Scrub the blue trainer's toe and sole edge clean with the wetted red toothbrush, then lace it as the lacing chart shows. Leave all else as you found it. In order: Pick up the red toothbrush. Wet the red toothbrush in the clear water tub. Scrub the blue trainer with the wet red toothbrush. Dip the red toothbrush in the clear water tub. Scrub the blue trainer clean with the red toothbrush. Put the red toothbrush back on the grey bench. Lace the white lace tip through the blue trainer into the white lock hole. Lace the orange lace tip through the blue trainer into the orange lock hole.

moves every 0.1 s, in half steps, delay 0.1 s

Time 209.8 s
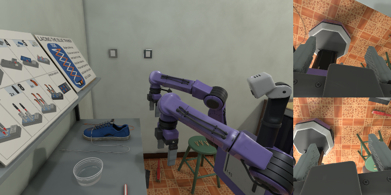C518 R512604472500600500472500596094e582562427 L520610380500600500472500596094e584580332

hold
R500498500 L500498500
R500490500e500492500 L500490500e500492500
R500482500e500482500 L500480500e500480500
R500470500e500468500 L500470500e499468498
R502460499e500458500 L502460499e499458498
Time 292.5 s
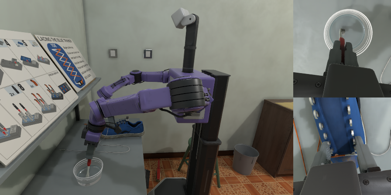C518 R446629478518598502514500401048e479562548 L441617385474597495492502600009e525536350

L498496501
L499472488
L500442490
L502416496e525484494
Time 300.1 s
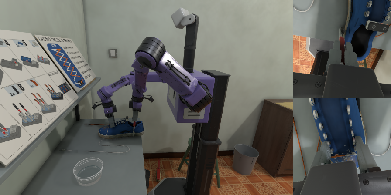C518 R446629478517598502516500401048e479562548 L484615468488599507488492599009e502511398

L556500519506438498500e532458555
R503510498 L546500523506424498500e540456570
L541500527506418498500e545458576
L534500530503430500500e541468574
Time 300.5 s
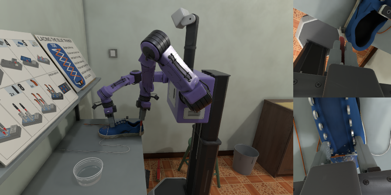C518 R446629478517598502516500401048e479562548 L494615471487599504458491590009e507504407

L528500532503450500500
L518500536500472500500
L511500536500486497500
L503500518503496500500
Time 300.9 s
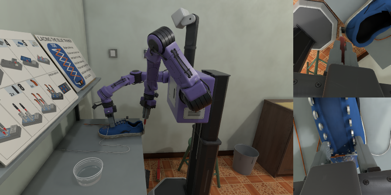C518 R446629478517598502516500401048e479562548 L499615476487599498430492571009e513500419

L494500492507500503500
L485500476511502505500
L478500469510500503500
L472500471507500500500
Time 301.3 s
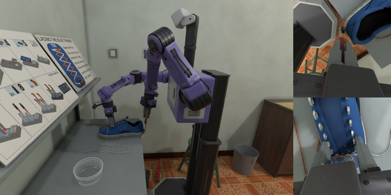C518 R446629478517599502516500401048e479562548 L499615477488599499429492570009e513500419

L469500473506506498500e484512450
L461500474504526499500e471522439
L455500475504548502500e467532433
L444498481502554503500e466536438
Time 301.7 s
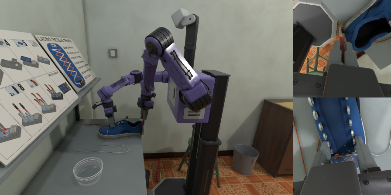C518 R446629478517599502515500401048e479562548 L495615472491600503432492572009e509502410

L436500487502546503500e468538449
L423500489501528509500e478528466
R503510498502504499500 L416502486503512515500e489516481
L416500486501504522500e499500498
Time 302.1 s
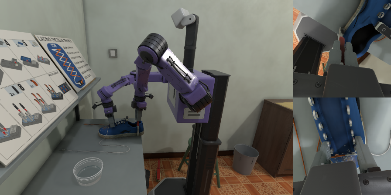C518 R446629478517598502515500401048e479562548 L486615469492600505454492588009e503508402

L425502488498504528500e507490513
L434502491495528531500
R503510498 L449500495491552529500
L476500500493558515500
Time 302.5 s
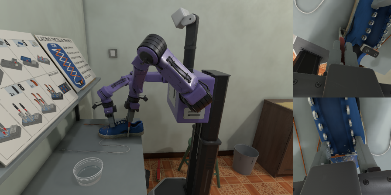C518 R446629478517599503515500401048e479562548 L473615466480598503460489591009e503509402

L503498505500546503500
L531496512505528487500e490520465
L553496516508514477500e489522464
L571498520510508473500e491518470
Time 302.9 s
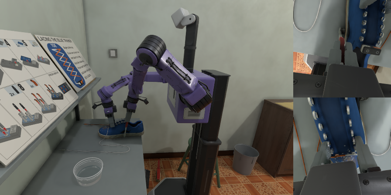C518 R446629478517599503515500401048e479562548 L472615466477597504487493599009e502510400

L581500521512504479500e498508480
L583500519509490486500e508490501
L577500518507476493500
L566500519505456497500
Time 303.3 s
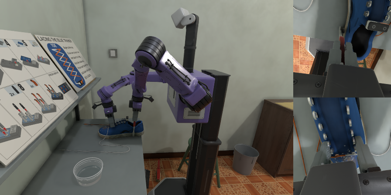C518 R446629478517598503515500401048e479561548 L484615469488599507487491599009e502510398

L554500520503438498500
L546500523506422498500e543456570
L541502527506416498500e545464573
L535502529506430501500e539474565
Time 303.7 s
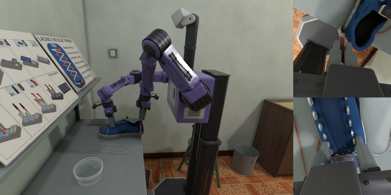C518 R446629478517598502515500401048e479562548 L494615472487599503456492590009e508503410

L527502530503450500500e532482558
L518498536500474500500e514494547
L510498537500488497500
L503500518
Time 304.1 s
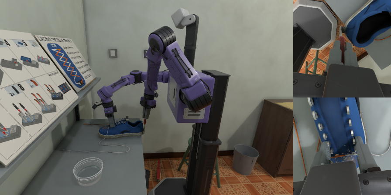C518 R446629478517599502515500401048e479562548 L499615477487599498429492570009e514499420

L494500492508500504500
L486500473511500505500
L478500469510500503500
L472500471507502500500
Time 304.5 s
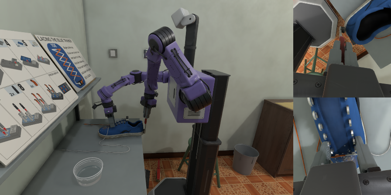C518 R446629478517599503516500401048e479562548 L499615477488599499428492569009e513499420

L467500472506506498500
L461500474504528499500e472520441
L455500475504548502500e465530434
L446500482502554503500e462538436
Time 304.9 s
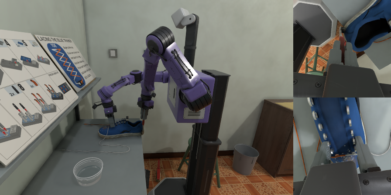C518 R446629478517599502515500401048e479562548 L495615473490600503431491572009e511501412

L435500485502546506500
L421500486501528509500
L415500485502512513500
L418502485500504520500e496502498
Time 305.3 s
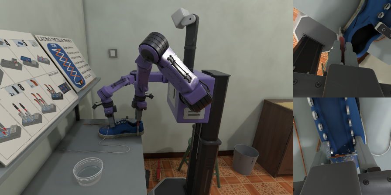C518 R446629478517599503515500401048e479562548 L485615469491600505453492588009e504507403

L426502486498504528500e505492511
L440502492494528529500
L452500495491550526500
L469500498493548517500
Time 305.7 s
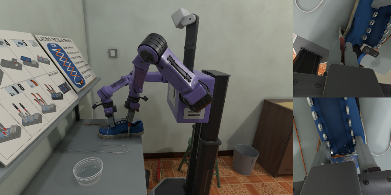C518 R446629478517599503515500401048e479562548 L473615467480598503459489591009e504508404

hold
hold
hold
L495500503505502504500
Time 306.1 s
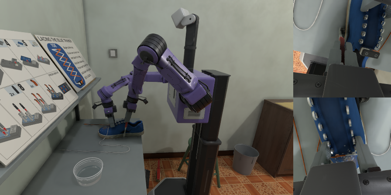C518 R446629478517599503515500401048e479562548 L470615466475597503479492597009e503508403

hold
hold
hold
L503496505504512499500
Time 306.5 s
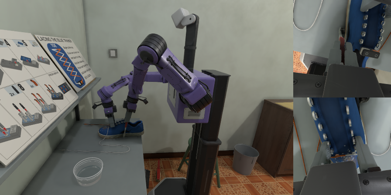C518 R446629478517599503515500401048e479562548 L470615466475597503479492597009e503508403

L515494507504520492500
L533494511506520484500e489520461
L553496516510512476500e487524458
L570500519511506475500
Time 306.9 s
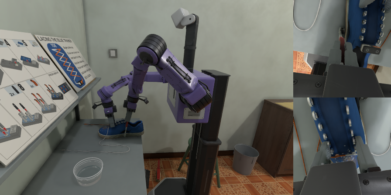C518 R446629478517598503515500401048e479562548 L472614466478597504486493599009e503509401

L580500522512502479500
L581500521509492486500
L576500520507476493500e519474523
L566500519505456497500e528464542
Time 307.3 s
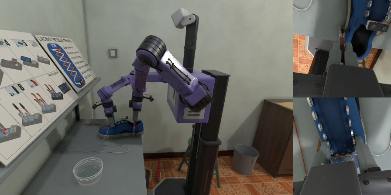C518 R446629478517598503515500401048e479562548 L484614469488599507486491599009e503509399

L555500522506438498500e535460556
L547500525503424498500e545456573
L541500530504418499500e549460578
L534502530504430499500
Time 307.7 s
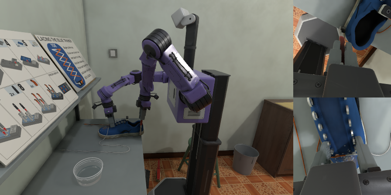C518 R446629478517599503516500401048e479562548 L494614472487599504456491589009e509502410

L527500530503448500500
L517500537500472500500
L508498539498488497500
L503500518503496500500
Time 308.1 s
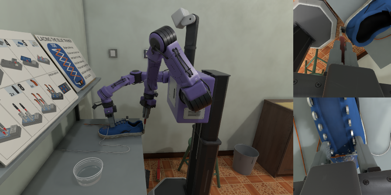C518 R446629478517599503515500401048e479562548 L499614477487599498428492569009e515499421

L495500489508500504500
L487500472512500506500
L477500468510502503500e498496460
L471500469507502500500e487504455
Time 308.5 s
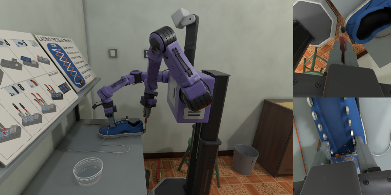C518 R446629478517599503515500401048e479562548 L500614478488599500427492568009e515499421

L466502470506508498500e479512451
L461500474504528499500e474518443
L455500475504548502500e467528437
L444498481502554503500e463536438
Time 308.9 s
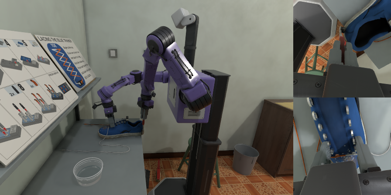C518 R446629478517599503515500401048e479562548 L495614473491600503430491571009e511501412

L434500483502548506500e467534447
L422502484501528509500e476526466
L415502485500512514500e487514482
L417500483500504520500
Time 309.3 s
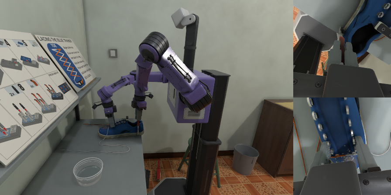C518 R446629478517599503515500401048e479562548 L486614470492600505453492588009e505507403

L425502485498506528500
L436500489493528532500
L448502493491550529500e501498502
L474500499493556515500e493510480
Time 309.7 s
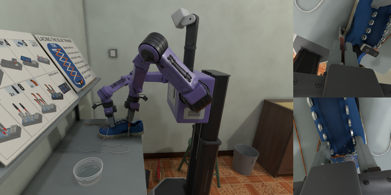C518 R446629478517598503515500401048e479562548 L473615467481598503459489590009e505507404

L502498503498546501500e488518467
L531496509503530488500
L553496516508516477500
L571498520510508476500
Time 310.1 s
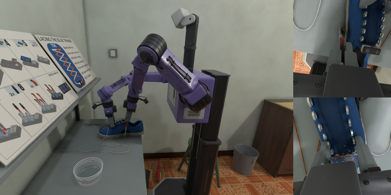C518 R446629478517599503515500401048e479561548 L472615466477597504485492599009e503509402

L581500523509502479500e498508484
L582500522508492487500e508492501
L576502520509478491500
L564502518509456496500
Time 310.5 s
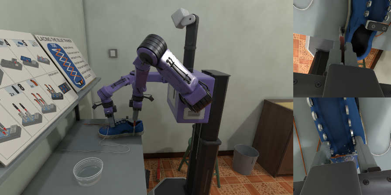C518 R446629478517598503515500401048e479562548 L484614470488599506485493599009e503509401

L554500520506438498500
L545500525504422499500e546456575
L538500529504418499500
L532502531504430499500
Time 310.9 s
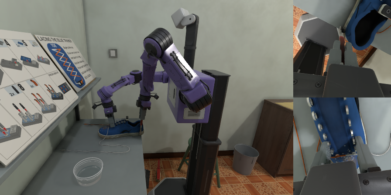C518 R446629478517598503515500401048e479562548 L494614473487599503455491589009e510502411

L526500533503450500500
L517500537500472500500
L510498537499486498500
L502500516503496500500
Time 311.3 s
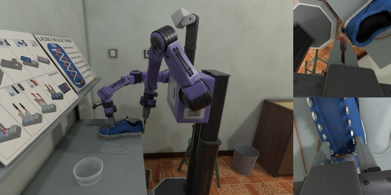C518 R446629478517599503515500401048e479562548 L499614478487599498428492569009e516498423

L496500491510500503500e503494480
L486500473e502492462
L478500469510500503500
L471500469506502501500
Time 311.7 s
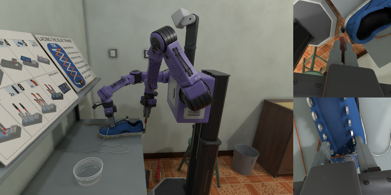C518 R446629478517599503515500401048e479562548 L499614478489599500427492567009e515499421

L467500472506508498500
L461500474504528499500
L454500474504548502500
L446500480502556503500e460534438
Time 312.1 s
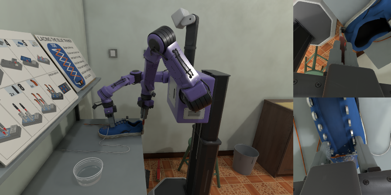C518 R446629478517599503515500401048e479562548 L495614473491600503430492571009e512500413

L436500482502548506500e463536445
L422500484501528509500e473528463
L414500483499512513500e486516481
L417502483500504520500e500500503
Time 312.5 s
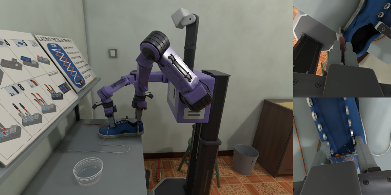C518 R446629478517599503515500401048e479562548 L486614470492600505452492587009e505506404

L425502485497506527500e509490516
L440502489495528531500e508492511
L454500494491548526500
L470500497494546519500
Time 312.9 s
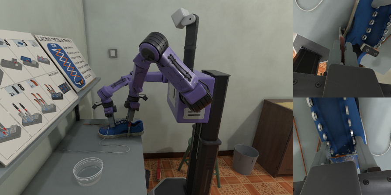C518 R446629478517599503515500401048e479562548 L474615467481598503458490590009e505506405

hold
hold
hold
hold
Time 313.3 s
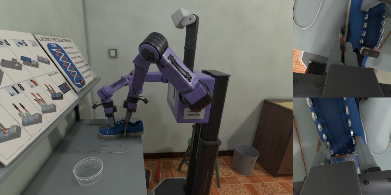C518 R446629478517599503515500401048e479562548 L470615466475597503477491597009e505507405

L503498505503512498500
L512496506503522493500
L533496511506522484500
L550496515510514476500e485524459
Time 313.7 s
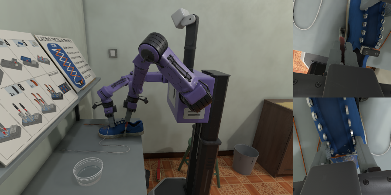C518 R446629478517599503515500401048e479562548 L471615466476597503482493598009e504507404

L568498520510508476500e489518468
L580500522510504480500e496508481
L581502521509492486500
L576500520509476491500
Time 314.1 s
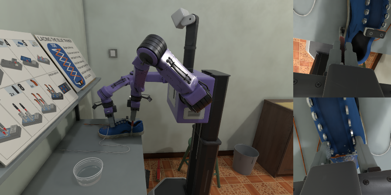C518 R446629478517598503515500401048e479562548 L481614469487599505487493599009e503509401

L563500519506454495500
L552500522506438498500e540458560
L545500525504424499500e548458574
L540500528504418499500e549464575
